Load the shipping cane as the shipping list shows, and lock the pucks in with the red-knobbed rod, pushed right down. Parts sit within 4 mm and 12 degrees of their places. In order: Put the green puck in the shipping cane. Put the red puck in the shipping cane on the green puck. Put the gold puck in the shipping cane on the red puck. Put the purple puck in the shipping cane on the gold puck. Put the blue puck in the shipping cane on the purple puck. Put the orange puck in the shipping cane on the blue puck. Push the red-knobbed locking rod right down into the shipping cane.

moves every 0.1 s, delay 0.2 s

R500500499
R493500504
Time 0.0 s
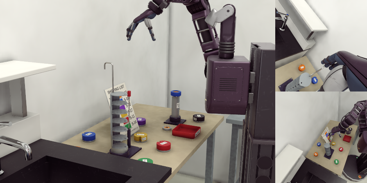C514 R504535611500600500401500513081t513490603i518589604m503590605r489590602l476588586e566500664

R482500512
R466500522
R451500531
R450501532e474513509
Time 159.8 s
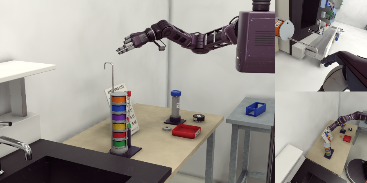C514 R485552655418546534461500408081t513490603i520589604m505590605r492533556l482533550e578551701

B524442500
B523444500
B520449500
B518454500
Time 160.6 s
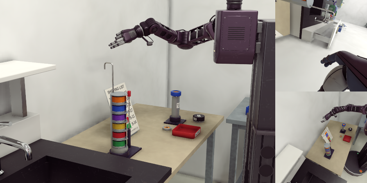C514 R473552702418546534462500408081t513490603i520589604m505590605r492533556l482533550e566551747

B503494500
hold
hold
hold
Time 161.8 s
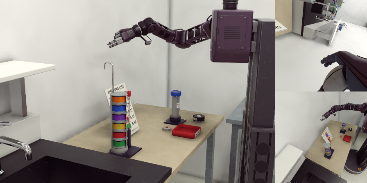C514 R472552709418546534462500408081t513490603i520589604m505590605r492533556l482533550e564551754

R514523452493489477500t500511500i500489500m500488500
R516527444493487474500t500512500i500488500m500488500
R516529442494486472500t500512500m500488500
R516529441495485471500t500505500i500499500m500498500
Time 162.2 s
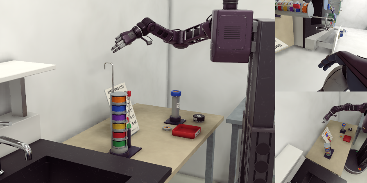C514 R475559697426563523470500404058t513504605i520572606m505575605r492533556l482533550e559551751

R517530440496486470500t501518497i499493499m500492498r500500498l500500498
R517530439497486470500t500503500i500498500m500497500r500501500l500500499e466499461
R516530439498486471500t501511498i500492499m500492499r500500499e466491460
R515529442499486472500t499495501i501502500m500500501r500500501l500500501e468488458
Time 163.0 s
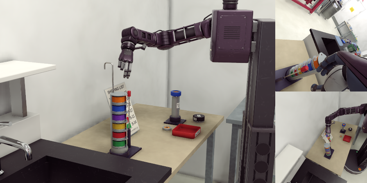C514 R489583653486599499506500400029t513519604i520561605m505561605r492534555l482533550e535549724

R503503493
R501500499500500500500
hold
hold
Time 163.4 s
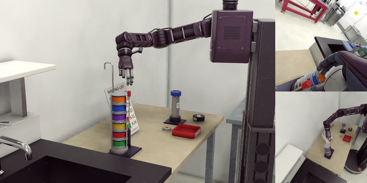C514 R491587645500600500513500401033t513516604i520562605m505562605r492534556l482533550e530547716

R501509499
R502519500
R502526500
R501524500
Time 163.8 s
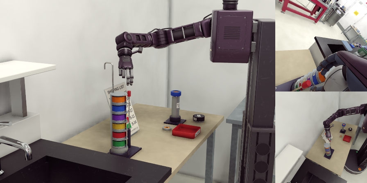C514 R491588645500600500513500401034t513516604i520562605m505562605r492534556l482533550e531547716

R501521500
R501518499
R501511499
hold
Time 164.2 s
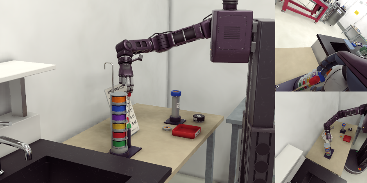C514 R491597645500600500513500401034t513516604i520562605m505562605r492534556l482533550e532552715

R501500499
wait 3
Rt500506500i500495500m500494500
Rt500512500i500489500m500488500
Rt500512500i500488500m500488500
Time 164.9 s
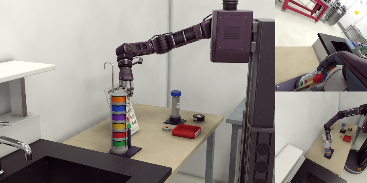C514 R491600645500600500513500401034t513516604i520562605m505562605r492534556l482533550e532554715

Rt500510500i500490500m500494500
Rt500503500m500495500
Rt500504498i499498499m500496498
Rt502516494i498493497m499490495r500500498l500500498
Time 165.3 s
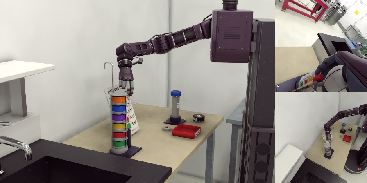C514 R491600645500600500513500401012t513527605i520551605m505551606r492534556l482533550e532554715

Rt503526488i497489495m499487493l501500498
Rt504527487i498488495m499486493r500500497
Rt503527486i498487494m500486492l501501498
Rt503528486i498486494m500484492r500500498
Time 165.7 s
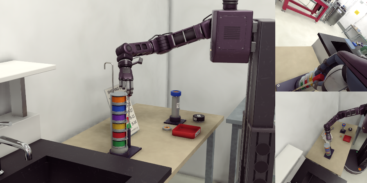C514 R491600645500600500513500401008t513529604i520549605m504549605r492534554l482533549e532554715

Rt503527487r500500498l500500498
Rt502526487m498485492r500500498l500500498
Rt502524489i495489496m497486493r500500498
Rm499490495l502498502
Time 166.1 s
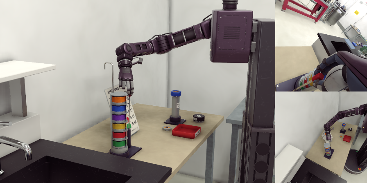C514 R491600645500600499513500401007t513530604i522549605m507550605r492534552l483534547e532554715

Rt504522490m503494497
Ri497487494m502495497
Ri497489496m502494498l501498503
Rt502521490i498489496m501495498
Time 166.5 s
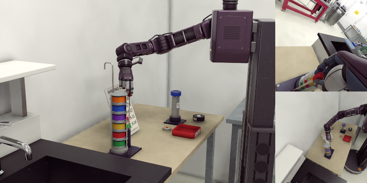C514 R491600646500600500513500401006t513531603i521551606m504548605r492534550l483532547e532554715

Rt501521490l501499503
hold
hold
hold
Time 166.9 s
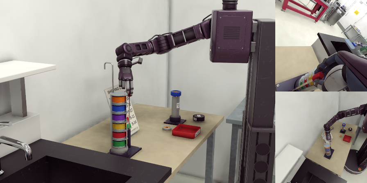C514 R491600646500600499513500401007t513531603i522552606m505549605r492534550l484530550e532554715

hold
R503491498
R503483498
R502476498
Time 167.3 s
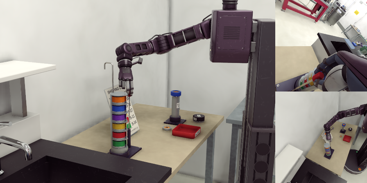C514 R491600646500600499512500401006t512532603i522552606m505550605r492534550l484530551e532554715

R502473498l500499502
R503474499t505513494i498493497e495484502
R501476499t503509495i499497499
R500478499
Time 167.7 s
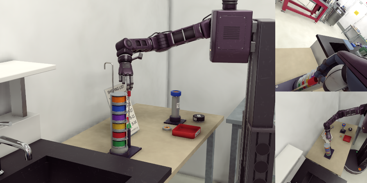C514 R491594645500600500513500401000t511542599i520545604m505548605r492534550l484530551e532551716

R500485499
hold
R501499499
hold
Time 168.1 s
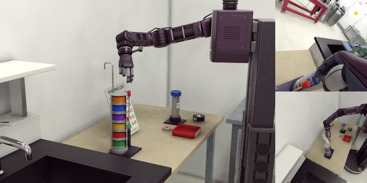C514 R491585645500600500513500401000t512543598i520545604m506548605r492534550l484529552e530546716

Rt501482506i502513502m500509500r499501504l499504498
R501499499t501473506i500516502m500514500l499503497
Ri500516502l499503498
Ri499509500r500500502
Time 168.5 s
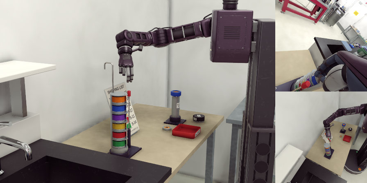C514 R491585645500600500513500401000t512538601i521550605m506552605r492534552l483531551e530546716

Rl500501500
hold
Rr500500501
hold
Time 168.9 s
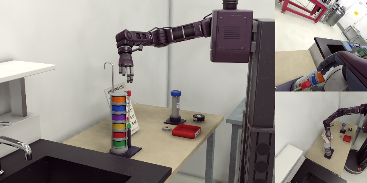C514 R491584645500600500513500401033t513517604i520562605m506562605r491534555l482533550e530546716

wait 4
R502500498
hold
hold
hold
R501511499
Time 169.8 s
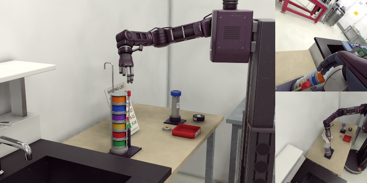C514 R491585645500600500513500401034t513516604i520563605m506562605r491534555l482533550e530546716

R501523499
R501530499
R501529498
R500525498
R501521498
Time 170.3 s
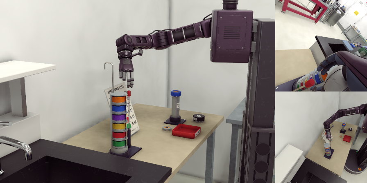C514 R491590645500600500513500401034t513516604i520563605m506562605r491534555l482533550e531549716

R501512499
R501505499
hold
hold
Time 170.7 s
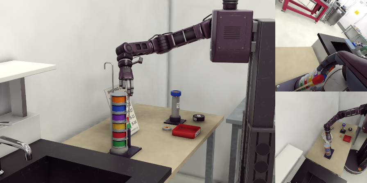C514 R491599645500600500513500401034t513516604i520563605m506562605r491534555l482533550e532554714

hold
Rt500512500i500489500m500489500
Rm500488500
Rt500511500i500488500m500488500
Rt500503499i500498499m500498499
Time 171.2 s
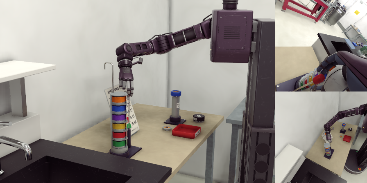C514 R491600645500600500513500401030t513518604i520561605m506561605r491534555l482533550e532554714

Rt501513496i499494498m499495497r500500498l500500499
Rt502523491i498490496m499490495l501500498
Rt503525489i498488496m499488495r500500498
Rt502519492i499491497m500490496r500500498l501501498
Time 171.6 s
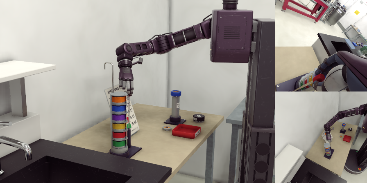C514 R491600645500600500513500401010t513529604i520550604m505551604r491534554l482533550e532554714

Rm500489495r500500498l501500498
Ri498491496r500500498
Rm499489495r500500498l500500498
Rr500500498l501498502
Ri499491497
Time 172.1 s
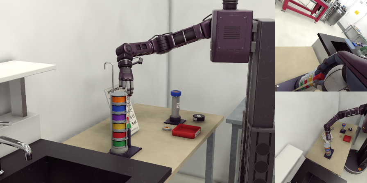C514 R491600645500600500513500401008t513530604i520549604m506551605r492534552l483533547e532554714

hold
Rl502499503
Rl502499503
Rl502499503
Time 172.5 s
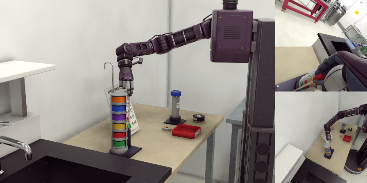C514 R491600645500600500513500401008t513530604i520549604m505551605r492534550l483531548e532554714

hold
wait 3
R501491499
R501483499
R501476499
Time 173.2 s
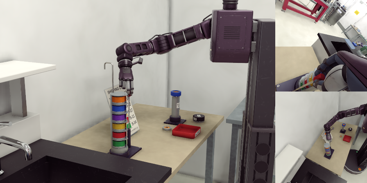C514 R491600645500600500513500401007t513530604i520549604m505551605r492534550l484530551e532554714

R501474498
R502473498
R501472498e496485502
R501473499e496483503
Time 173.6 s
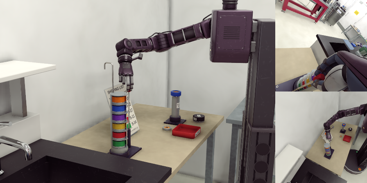C514 R491593645500600500513500401007t513530604i520548604m505551605r492534550l484530551e532551715

R501474499e495481502
R502475499e495478503
R502475499e496478503
R501474499e497481502
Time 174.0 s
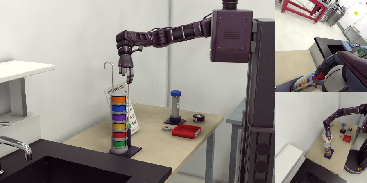C514 R491584645500600500513500401007t513530604i520548604m505551605r492534550l484530551e530545716

R501473499500502500500e497479502
R501464499501506500500e498470505
R502456499501511500500e500468508
R501447499500516500500
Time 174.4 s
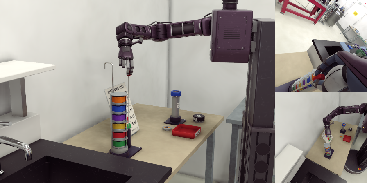C514 R491575645500600500512500401007t513530604i520549604m505551605r492534550l484530551e529537718

R501441498500518500500e503462507
R501437499500519500500e504457505
R501435498500518500500
R501436498500518500500
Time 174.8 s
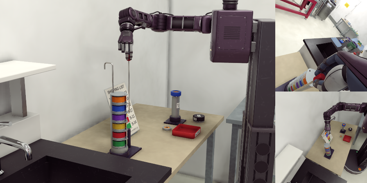C514 R491556645500600500494500400007t513530603i520549604m505551605r492534550l484530551e529524720

R501439494500519500500e509452495
R499453481500520500500e507454485
R497470465500520500500e502462472
R495488453500519500500e497476462
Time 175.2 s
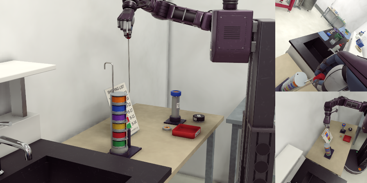C514 R491532645500600500470500405007t513530603i520549604m505551605r492534550l484530551e531508720

R494499450500518500500
R495503456500515500500
R496503467500511500500
R499501481500506501500
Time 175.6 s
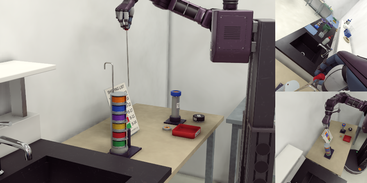C514 R489525630500600500447501415007t513530603i520549604m505551605r492534550l484530551e531496707

hold
hold
hold
hold
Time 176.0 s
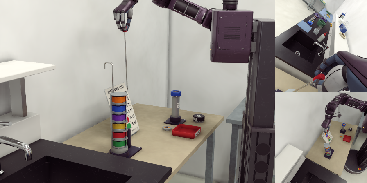C514 R488526621500600501439501421007t513530603i520549604m505551605r492534550l484530551e530495699

hold
R501501499498500501500
R501503499497500502500
R501504500497500502500
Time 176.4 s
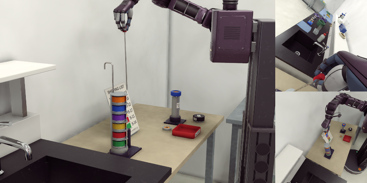C514 R488526622500600500439500421007t513530603i520549604m505551605r492534550l484530551e530495699

R502504500497500502500
hold
hold
hold
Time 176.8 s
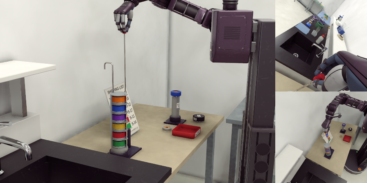C514 R488528622497600496439495421007t513530603i520549604m505551605r492534550l484530551e530496702

R500500500
R499500501
hold
hold
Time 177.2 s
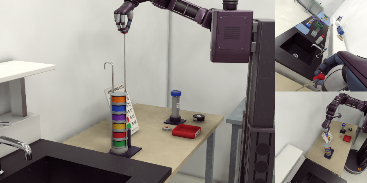C514 R488528622497600496439495421007t513530603i520549604m505551605r492534550l484530551e530496702

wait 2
R502501499
R503503499
R502505499
R502505499
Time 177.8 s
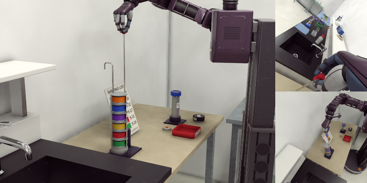C514 R487528622497600496439495421007t513530603i520549604m505551605r492534550l484530551e530497703

R501506499
R502506499
R501506499
hold
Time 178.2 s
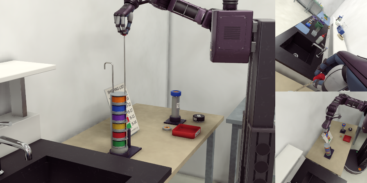C514 R488530622497600496439495421007t513530603i520549604m505551605r492534550l484530551e530498703

hold
hold
R501511499
R501521499e498506503
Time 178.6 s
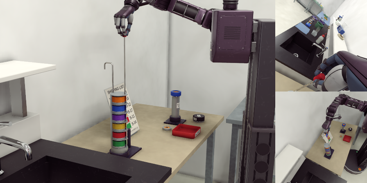C514 R488531622497600496439495421007t513530603i520549604m505551605r492534550l484530551e530498704

R501530499501498500500e496511503
R501534499501496500500e495515503
R500537499500494500500e494521504
R500539499500492500500
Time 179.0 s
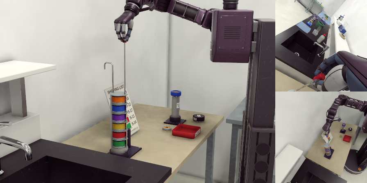C514 R488538622497600496440495420007t513530603i520549604m505551605r492534550l484530551e529500704

R500540499500491500500
R501540499501491500500
R501541499500492500500
R501541500500493500500
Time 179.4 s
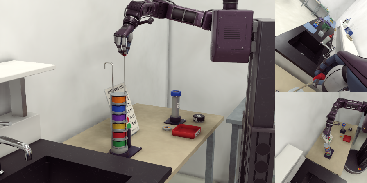C514 R488552622497600495448494415007t513530603i520549604m505551605r492534550l484530551e527508706

R500542500500494500500
R500543499501495500500e498523499
R500545499e498522497
R501545499
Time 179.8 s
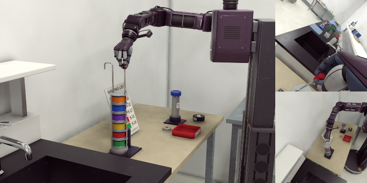C514 R488564622497600495455494411007t513530603i520549604m505551605r492534550l484530551e525519706

R501545499
R501543499
R501537500
R501529500
